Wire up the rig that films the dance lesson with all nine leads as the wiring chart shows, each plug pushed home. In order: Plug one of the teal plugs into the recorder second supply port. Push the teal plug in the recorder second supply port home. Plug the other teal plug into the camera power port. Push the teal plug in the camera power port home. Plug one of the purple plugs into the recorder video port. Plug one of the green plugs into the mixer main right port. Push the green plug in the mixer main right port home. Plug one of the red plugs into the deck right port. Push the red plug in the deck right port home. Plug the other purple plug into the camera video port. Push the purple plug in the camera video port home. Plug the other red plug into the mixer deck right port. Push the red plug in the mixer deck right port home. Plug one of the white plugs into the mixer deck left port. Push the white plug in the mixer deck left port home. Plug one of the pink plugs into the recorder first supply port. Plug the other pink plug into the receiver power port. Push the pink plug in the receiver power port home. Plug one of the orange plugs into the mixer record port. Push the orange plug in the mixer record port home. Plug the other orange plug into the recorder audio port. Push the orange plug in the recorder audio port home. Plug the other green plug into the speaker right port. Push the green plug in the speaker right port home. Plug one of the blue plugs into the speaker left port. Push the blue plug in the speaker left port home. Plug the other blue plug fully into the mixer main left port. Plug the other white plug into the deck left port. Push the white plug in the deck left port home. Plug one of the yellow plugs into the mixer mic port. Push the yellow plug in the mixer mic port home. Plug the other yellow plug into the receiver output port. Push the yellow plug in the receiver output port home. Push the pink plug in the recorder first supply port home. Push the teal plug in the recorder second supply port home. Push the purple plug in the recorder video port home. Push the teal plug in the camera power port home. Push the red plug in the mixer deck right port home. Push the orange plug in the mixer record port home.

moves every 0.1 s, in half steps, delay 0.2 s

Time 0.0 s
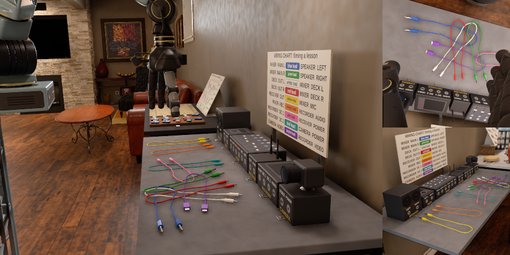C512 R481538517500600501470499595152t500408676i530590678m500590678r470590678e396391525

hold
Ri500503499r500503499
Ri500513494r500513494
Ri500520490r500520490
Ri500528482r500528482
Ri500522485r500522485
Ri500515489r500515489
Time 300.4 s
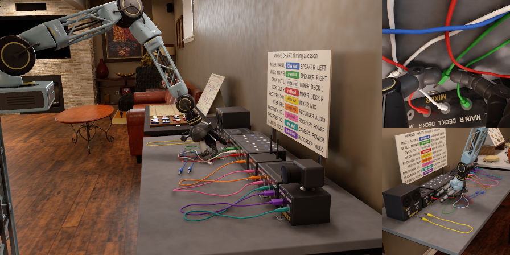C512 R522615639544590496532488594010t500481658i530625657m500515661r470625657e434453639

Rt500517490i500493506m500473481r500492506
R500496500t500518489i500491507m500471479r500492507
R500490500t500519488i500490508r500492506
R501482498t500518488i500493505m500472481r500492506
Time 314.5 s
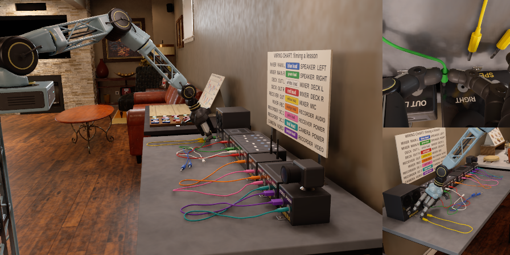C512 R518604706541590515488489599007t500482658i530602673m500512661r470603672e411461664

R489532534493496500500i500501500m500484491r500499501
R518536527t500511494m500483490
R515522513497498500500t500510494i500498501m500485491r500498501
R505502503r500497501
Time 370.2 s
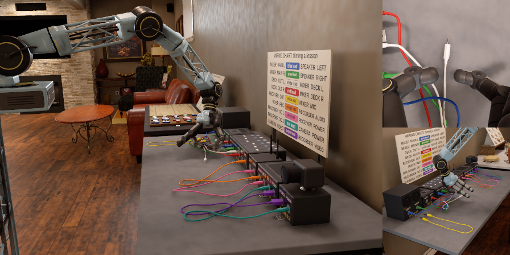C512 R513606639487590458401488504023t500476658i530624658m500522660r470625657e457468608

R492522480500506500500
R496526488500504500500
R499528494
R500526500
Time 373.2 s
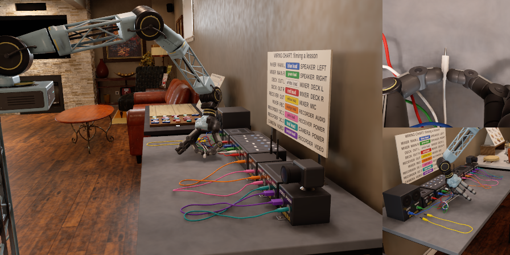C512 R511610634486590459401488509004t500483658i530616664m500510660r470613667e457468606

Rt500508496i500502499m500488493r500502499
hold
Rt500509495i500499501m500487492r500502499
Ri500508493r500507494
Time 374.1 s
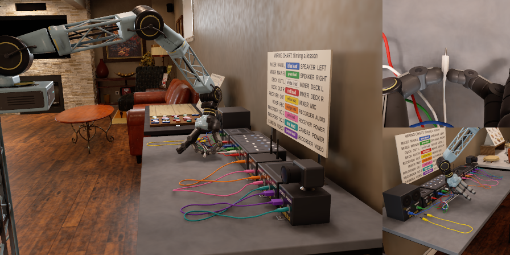C512 R511609634485590459401488509004t500483658i530615665m500510660r470617664e457468606

Ri500508493
hold
hold
hold
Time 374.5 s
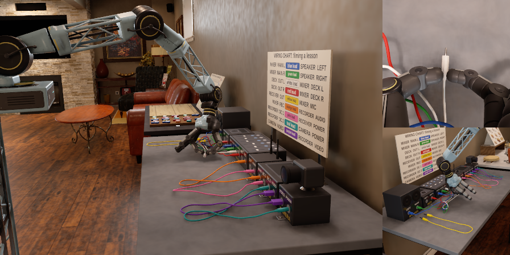C512 R511609634485590459401488509004t500483658i530623658m500510660r470624658e457468606

R487500505500508500500
R471500509500518500500
R456500513500526500500
R449498518500532500500
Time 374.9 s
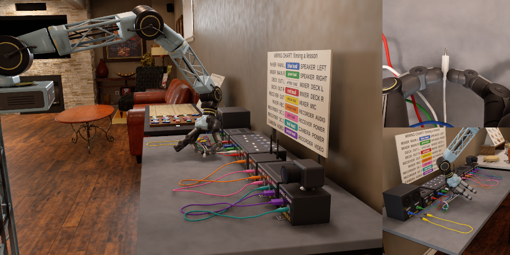C512 R509610635484590460402488513004t500483658i530626656m500510660r470625657e457468606

R445498523502536501500
R444496527502538501500
R447496531502542501500
R448494536502544501500
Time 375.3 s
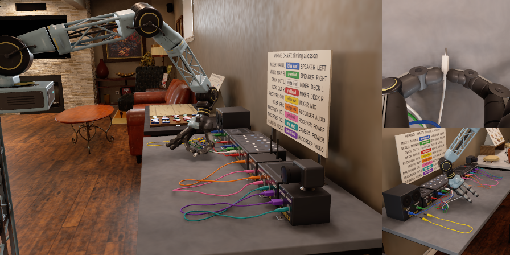C512 R498609639475590465407488536004t500483658i530626656m500510660r470625657e456465606

R451492539500544503500
R454490541500542503500
R457492543502544501500
R460492543500544500500
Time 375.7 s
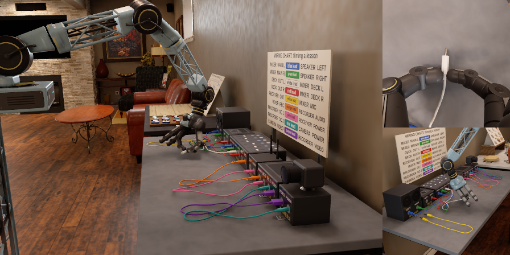C512 R487608647465590474423488563004t500483658i530626656m500510660r470625657e455462607

R467492540502544501500
R471490541503544500500
R477490540503544500500
R476490542503542500500
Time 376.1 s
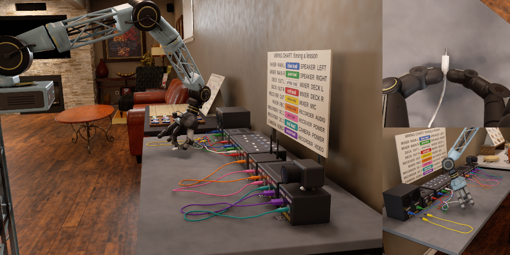C512 R479606656459590487447488584004t500483659i530626656m500510660r470625657e454459607

R478492541503542500500
R481490541501544498500
R485488538501544498500
R485490538503544500500
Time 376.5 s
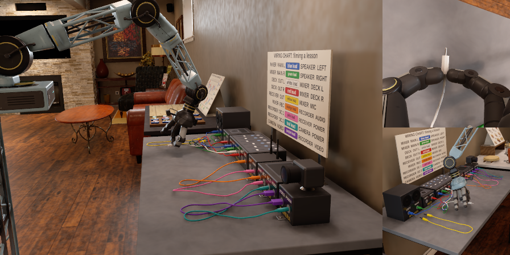C512 R474604666458591501476488596004t500483659i530626656m500510660r470625657e453455606

R490492535503544500500
R497490532501544498500
R502488528501542496500
R504490525501542496500
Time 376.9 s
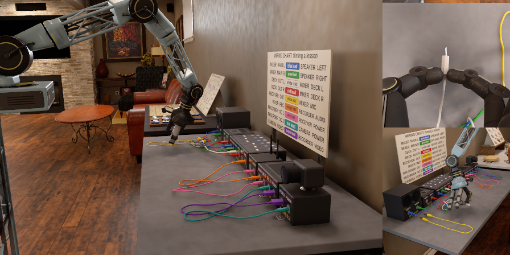C512 R471602674461591514509488599004t500483659i530626656m500510660r470625657e452450606

R508492520501536496500
R506494516500528497500
R501498508501516498500
hold
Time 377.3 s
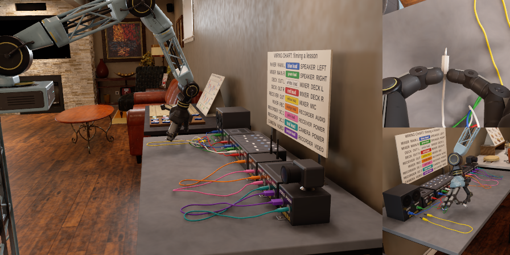C512 R473600679469592524536488593004t500483659i530626656m500511660r470625657e449446606

hold
R502498501
R500498503500500500500
R503498507498510499500
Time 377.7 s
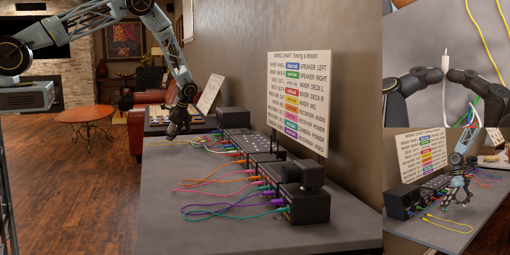C512 R473600680470592526540488591004t500483659i530626656m500511660r470625657e449446606

R504496512500524497500
R505492521498536496500
R507490525498542496500
R508490527498546496500
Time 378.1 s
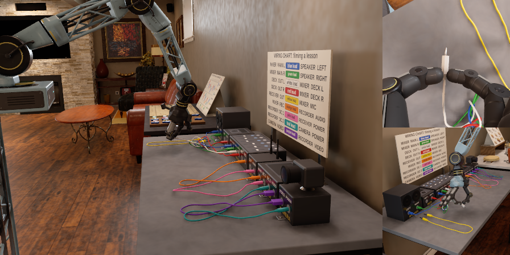C512 R474600682474592528550488586004t500483659i530626656m500511660r470625657e447443608

R512490525498546496500
R514490522496546495500
R516490519496546495500
R517490517496546495500
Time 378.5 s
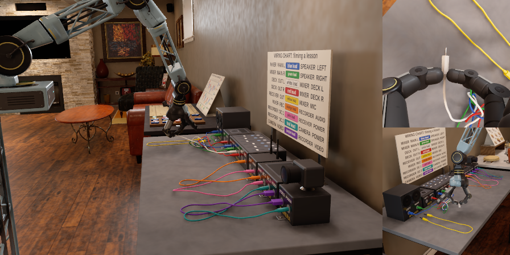C512 R476598687487594533575488565004t500483658i530626656m500511660r470625657e442438614

R520490514495546497500
R522492513495546497500
R524492514495546497500
R524492512495546497500
